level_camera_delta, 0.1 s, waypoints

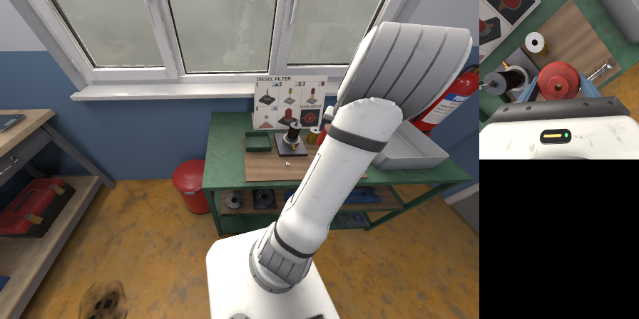R 407 458 560, 18 94 28, 84 1 -54, 76. Camera 640, 0 76 65, 100 0 0

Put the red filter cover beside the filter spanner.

R511523493500499500490
